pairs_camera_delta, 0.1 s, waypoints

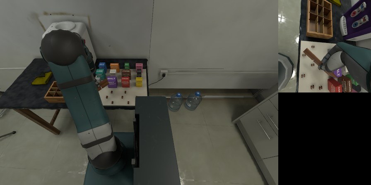R -287 -51 822, 40 73 55, -64 -21 74, 0, tips 15 32 125, 19 45 116, 5 46 114. Base. Head -90 52. Camera 1533, 0 -61 -79

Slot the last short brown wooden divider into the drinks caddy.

position x=-56 y=-5 z=+3 rotation rx=-1.0 ry=-5.0 rz=-8.4 grip=+1 thumb thumb_x=+2 thumb_y=+7 thumb_z=-2 index index_x=+0 index_y=-2 index_z=-1 middle middle_x=+0 middle_y=-2 middle_z=-1 | base forward=-1 left=+0 turn_left=+0.0 | head pan=+0.1 tilt=+0.0
